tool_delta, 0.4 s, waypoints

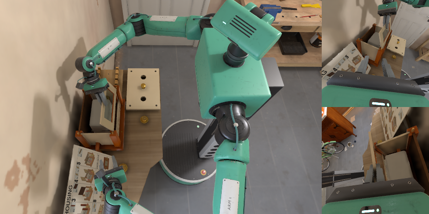R -237 961 487, 32 76 -56, -93 37 -3, 7. L -180 916 195, -29 53 79, 94 0 35, 40. Base. Camera 1283, 4 90 44, 100 -5 0

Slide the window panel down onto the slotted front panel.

R490471511470500479493 L500500500 B500500500
